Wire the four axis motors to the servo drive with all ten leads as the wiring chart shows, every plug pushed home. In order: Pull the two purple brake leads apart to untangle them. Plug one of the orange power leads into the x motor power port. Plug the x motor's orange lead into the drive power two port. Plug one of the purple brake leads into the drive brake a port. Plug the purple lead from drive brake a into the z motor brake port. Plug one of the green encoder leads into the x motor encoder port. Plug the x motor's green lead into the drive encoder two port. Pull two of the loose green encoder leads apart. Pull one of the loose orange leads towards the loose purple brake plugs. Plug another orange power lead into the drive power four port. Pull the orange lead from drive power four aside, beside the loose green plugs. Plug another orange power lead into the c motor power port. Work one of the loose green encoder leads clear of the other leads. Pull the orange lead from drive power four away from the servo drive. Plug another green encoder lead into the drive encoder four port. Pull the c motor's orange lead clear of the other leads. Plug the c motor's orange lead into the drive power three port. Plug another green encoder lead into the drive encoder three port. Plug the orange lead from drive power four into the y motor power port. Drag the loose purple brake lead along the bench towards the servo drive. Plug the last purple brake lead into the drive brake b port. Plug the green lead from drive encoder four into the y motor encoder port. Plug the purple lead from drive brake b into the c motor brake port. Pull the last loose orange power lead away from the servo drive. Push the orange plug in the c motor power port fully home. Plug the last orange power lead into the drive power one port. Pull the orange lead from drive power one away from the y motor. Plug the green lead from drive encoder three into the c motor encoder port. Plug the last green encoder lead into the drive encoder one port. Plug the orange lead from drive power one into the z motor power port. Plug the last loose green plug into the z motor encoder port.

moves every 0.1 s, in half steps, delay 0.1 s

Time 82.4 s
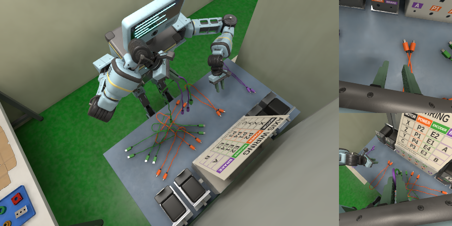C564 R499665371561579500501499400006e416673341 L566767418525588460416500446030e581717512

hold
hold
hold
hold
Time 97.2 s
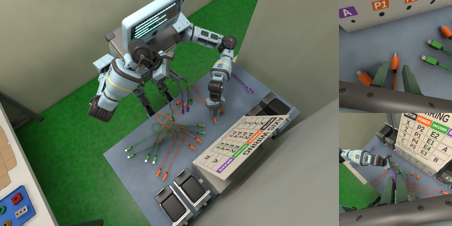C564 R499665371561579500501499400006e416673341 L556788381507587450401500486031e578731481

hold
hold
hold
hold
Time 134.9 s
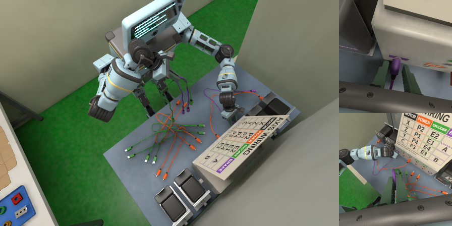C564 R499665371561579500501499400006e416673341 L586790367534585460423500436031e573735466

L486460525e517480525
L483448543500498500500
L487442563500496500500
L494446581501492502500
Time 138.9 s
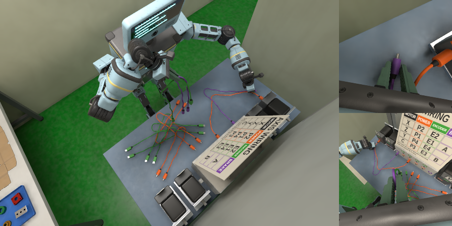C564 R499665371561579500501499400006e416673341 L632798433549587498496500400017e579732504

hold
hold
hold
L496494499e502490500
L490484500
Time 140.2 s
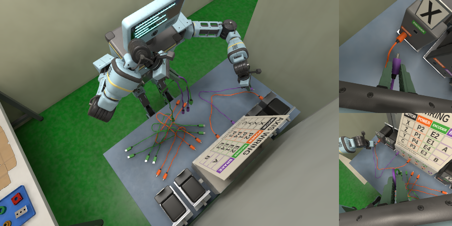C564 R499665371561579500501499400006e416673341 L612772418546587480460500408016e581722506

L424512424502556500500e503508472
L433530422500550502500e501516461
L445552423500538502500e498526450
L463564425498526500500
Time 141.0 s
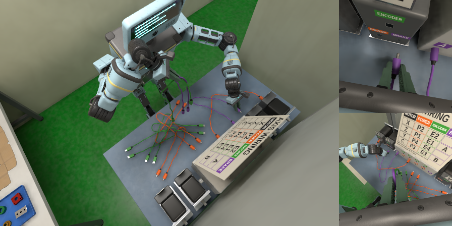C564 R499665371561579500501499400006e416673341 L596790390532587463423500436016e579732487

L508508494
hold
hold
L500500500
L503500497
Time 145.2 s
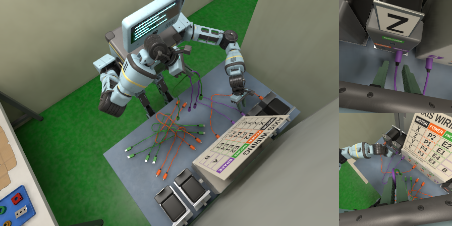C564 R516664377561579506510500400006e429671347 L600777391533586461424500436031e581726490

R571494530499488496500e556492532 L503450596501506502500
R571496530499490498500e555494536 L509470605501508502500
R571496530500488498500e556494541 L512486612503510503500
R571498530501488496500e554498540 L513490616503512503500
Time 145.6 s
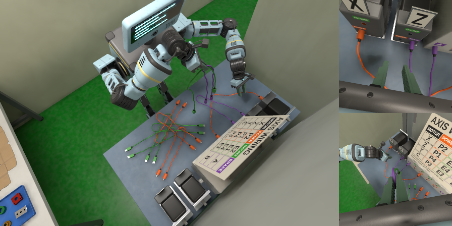C564 R533664385561578512519499402006e445669356 L601766415530587460421500439031e579718517

R569504527501490496500e552498542 L511494614503512503500
R564516524500490498500 L513494608501512502500
R558528523500488498500 L511494599501510502500
R547542520500488498500 L508496576503508503500
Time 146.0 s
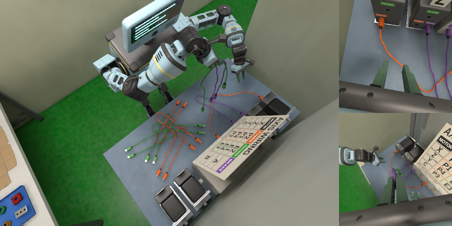C564 R548666391561578517528500404006e456670365 L603765440525588459415500447031e571713539

R532552522500490498500 L506496549502506500500
R513554530500490498500 L503498521
R500550543500490498500 L501500506
R492544556502490499500
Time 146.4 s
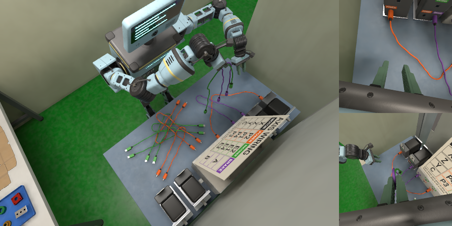C564 R554677397560577522535499406006e459677363 L604764449524588459414500450031e567711545

R488540565502490499500e502520490
R488538567500490498500e503514495
R488536567500492498500e505516497
R490538567502492499500e508518500
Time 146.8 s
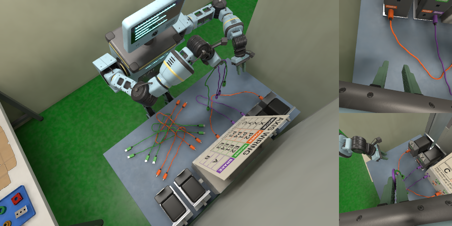C564 R551686411560576526541499409006e460681362 L604764449524588459414500450031e567710545

R490542566502490499500
R491542564502490499500 L500500500
R491544560500492498500
R493550554500494500500
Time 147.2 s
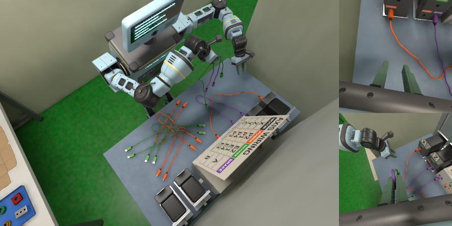C564 R549696425559575531547500412006e463686363 L604764449524588459414500449031e567710545

R492556548500494500500
R489558528500496500500
R484562508500496502500e496526484
R475560486499498504500e484524473
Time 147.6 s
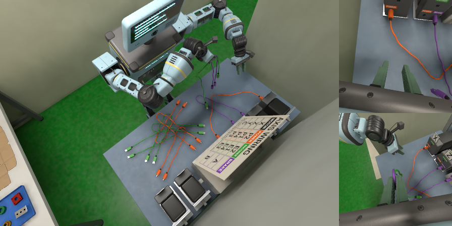C564 R547708434557575532550499413006e464691362 L604764449524588459414500449031e567710545

R470558470499500506500
R467552457497502505500
R465548450497504505500
R464544446497506505500
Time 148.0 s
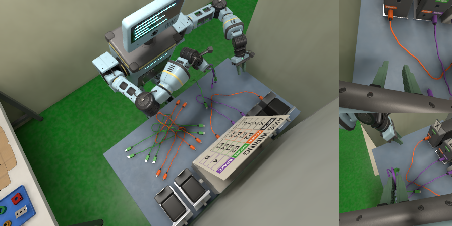C564 R541719428555577531549500413006e460696356 L604764449524588459414500449031e567710545

R462540443498506508500
R463538441498506508500
R463540441496508507500e455514466
R463540441496508507500e452510468
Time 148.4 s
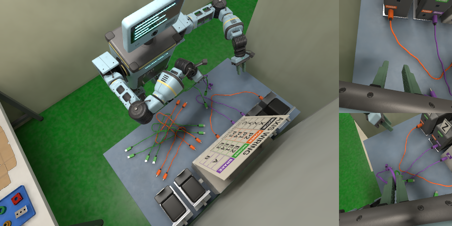C564 R532729414553581526545500410006e448702346 L604764449524588459414500450031e567711545

R464538444496508507500
R466540446498508508500
R468544453498508508500
R472552472496508507500
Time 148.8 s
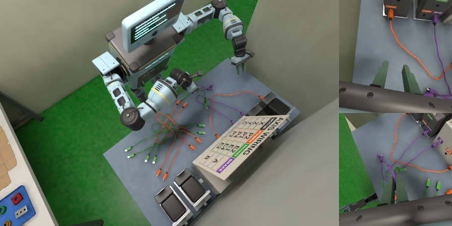C564 R525738402550584521539500408006e438706340 L604764449524588459414500449031e567711545

R477560492496508507500
R480564514496508509500
R481566528498506510500
R480562538498504508500e524518512
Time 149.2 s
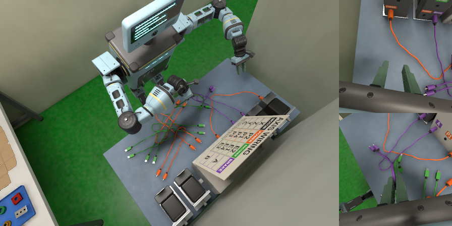C564 R519751402546587516534499406005e439711340 L604764449524588459414500449031e567711545

R479562544498504508500
R481560545496504509500
R481558545498504510500
R479560544498506508500
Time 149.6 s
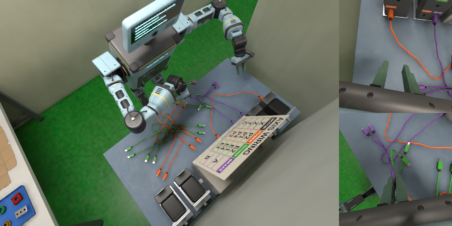C564 R515763410541590514532499405005e444715342 L604764449524588459414500449031e567711545

R479562544498506508500
R481562545498504510500
R483562543498502510500
R486562542498502510500e533528533
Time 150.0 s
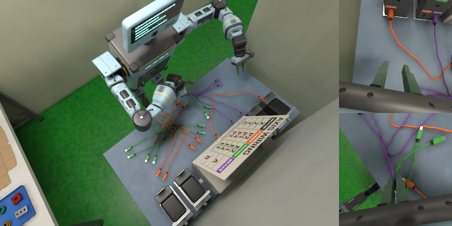C564 R511777419536593511529500404005e450722348 L604764449524588459414500449031e567711545

R486562542495502511500
R486560540495502511500
R487558538498502510500
R489542528498502508500
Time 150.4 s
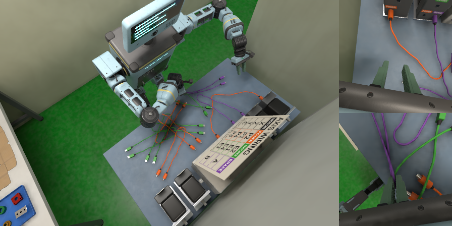C564 R507792430528596507528499404005e459731357 L604764449524588459414500449031e567711545

R493528519499502506500
R498514508
hold
hold
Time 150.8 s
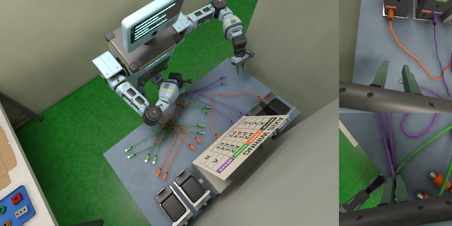C564 R506796433525597506527499404005e460734360 L604764449524588459414500449031e567711545

hold
R500502498
R500500498500500500529
R501498496
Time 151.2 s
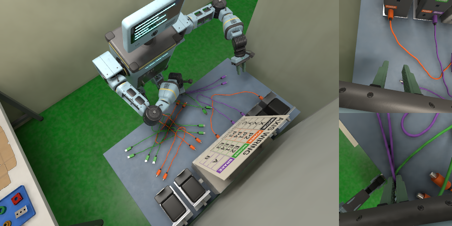C564 R506796433525597506527499404010e460734359 L604764449524588459414500449031e567711545

R503494497
hold
R500496498
R499492498
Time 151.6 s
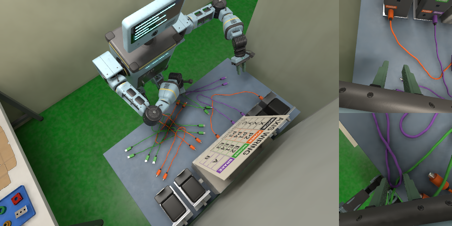C564 R506795432525597506527499404035e460733359 L604764449524588459414500449031e567711545

R499482498
R497470495
R496458493
R492448484500504500500e494464482
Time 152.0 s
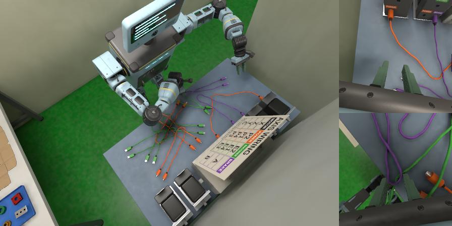C564 R506792432525597506527499404035e460731358 L604764449524588459414500449031e567711545

R485440469500508500500
R477432451500516500500
R469428433500522500497
R462432419500526500500
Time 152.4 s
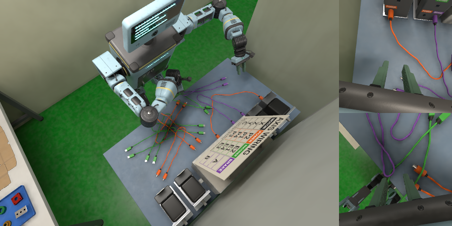C564 R503779425526597504520499402035e456723352 L604764449524588459414500449031e567711545

R456444411500528502500
R447464405500530502500e405472444
R440482399500530500500e389480448
R437492398500532500500
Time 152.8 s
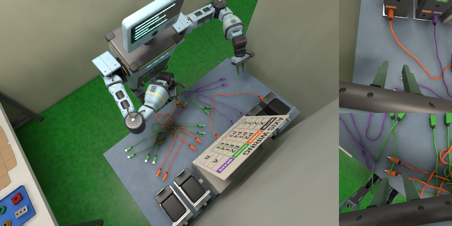C564 R492766403526597498497499400032e432715337 L604764449524588459414500450031e567711545

R433496397500532502500
R433496397500532502500
R435498397500532500500
R435498395500532500500e368490502
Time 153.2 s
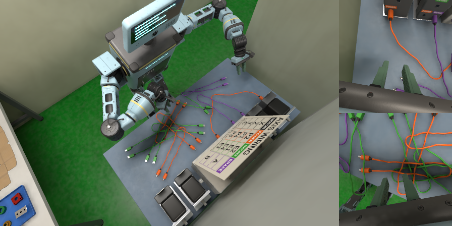C564 R477765380525597493473500404032e403714332 L604764449524588459414500450031e567711545

R435498397500532502500e372488510
R436496402500530502500e386490519
R440498409500528500500e399494527
R456496429500522500500
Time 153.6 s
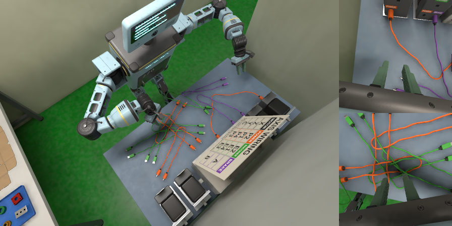C564 R463764358522597487451500413032e377712336 L604764449524588459414500450031e567710545

R472498456500514500500
R489502479
R498500493
hold
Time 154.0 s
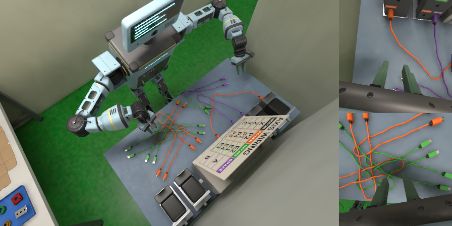C564 R458764350521597486444500417032e371712338 L604764449524588459414500450031e567710545

hold
L488504491
L473510477500498500500
L450516459500496500500
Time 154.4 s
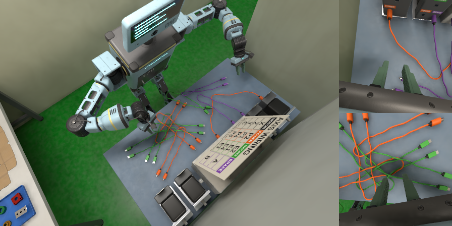C564 R458764350521597486444500417032e371712338 L601765446524588459414500449031e568711543

L433522444500494500500
L421526435500492500500
L418526432498492500500
L416526430498492500500e533530424
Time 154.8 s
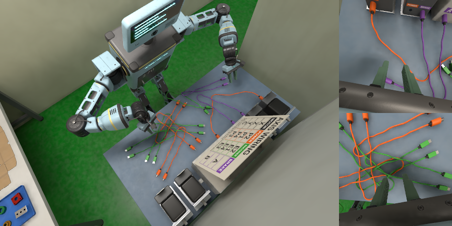C564 R458764350521597486444500417032e371712338 L585770433526588460417500445031e574716532

L416528432500492500500
L418526432500490498500
L416526432498490500500
L418526432498492500500
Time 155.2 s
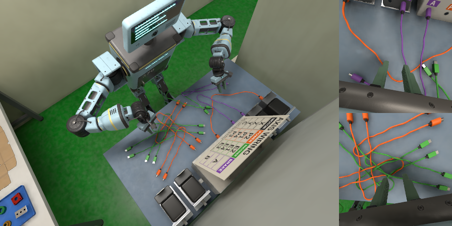C564 R458764350521597485444500417032e371712338 L569775420529587462420500439031e579722517

L418526432498492500500e500542385
L416528432498492500500e490540380
L418528432500494498500e479540384
L430530442500496498500e472538403
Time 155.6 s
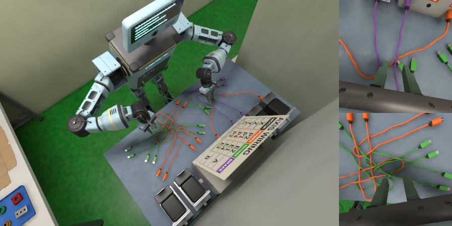C564 R458764350521597486444500417032e371712338 L551781405532587462424500435031e579732492

L448530452e475532428
L468528471500498500500e483524459
L487520486
hold
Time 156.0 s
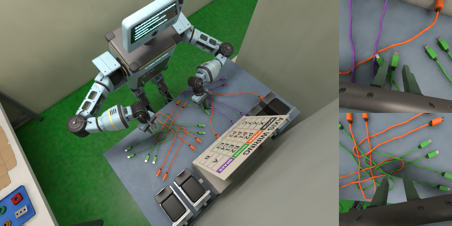C564 R458764350521597486444500417032e371712338 L541787396534587463426501433031e574739475

L500504498
hold
hold
L502506499503500505493
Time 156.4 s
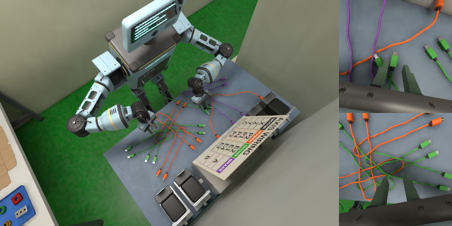C564 R458764350521597486444500417032e371712338 L541788396534587463426500433031e574740474

L507512496508500510500
L510522492515500514500
L511528490517500514500
L508532492512500511500
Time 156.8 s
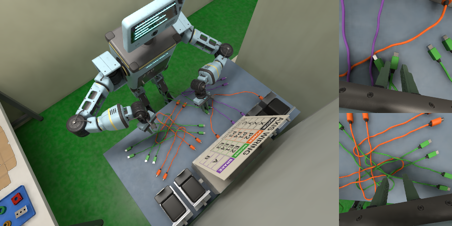C564 R458764350521597486444500417032e371712338 L543793394526592472426500433024e573740473

L505530495505500505500
L502522499
L500514500
L500508500
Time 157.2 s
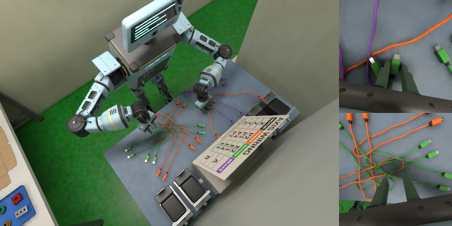C564 R458764350521597486444500417032e371712338 L544797394523594474426500433024e572742473

L500502500500498500476
L500500502
L501500502
hold
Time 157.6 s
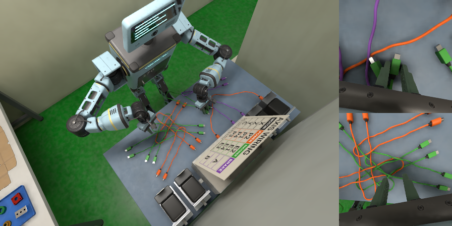C564 R458764350521597486444500417032e371712338 L544798394524594474426500432024e572742473

hold
hold
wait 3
L497498505
L491496512
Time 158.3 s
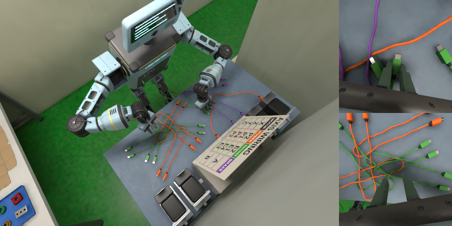C564 R458764350521597486444500417032e371712338 L544798394524594474426500432016e572742474

L483490518e505492505
L478478521
L485460513
L494444501
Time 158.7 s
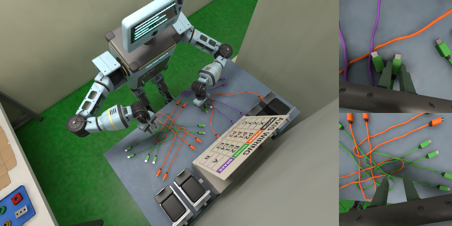C564 R458764350521597486444500417032e371712338 L540794398524594474426500432016e573740474

L505434481500502500500
L515430465499502498500
L521432458499500498500
L522432454499500498500e502460467
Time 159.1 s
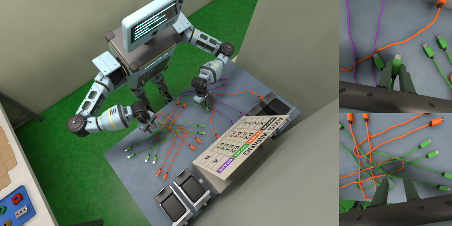C564 R458764350521597486444500417032e371712338 L542780393524593473426500433016e574734469

L522430452497500497500e499458469
L522432454e497462470
L527436459496502499500e497464477
L533446467497502497500
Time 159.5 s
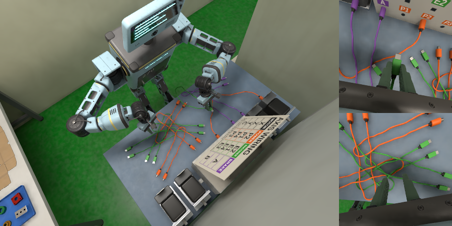C564 R458764350521597485444500417032e371712338 L546766384526592472426500433016e574727464

L552462490
L568488517497500497500
L585508541
L593518556497502497500
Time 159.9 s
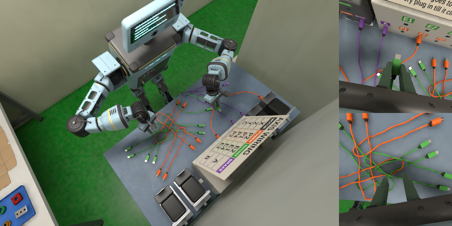C564 R458764350521597486444500417032e371712338 L559759383527591469425500434016e577723471

L596522563497502497500e523502598
L594524562497502497500e517498597
L592522562497500497500e511498591
L593524564497500497500e505500588
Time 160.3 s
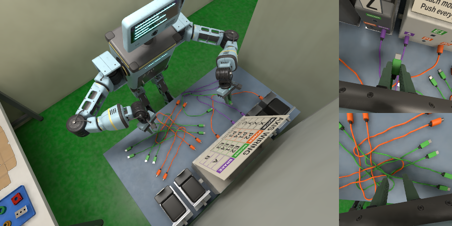C564 R458764350521597486444500417032e371712338 L578763394528590466424499435016e581723487

L593522564495502497500e500498584
L594524562497502497500e497496580
L597522559497500497500
L596522554497500497500
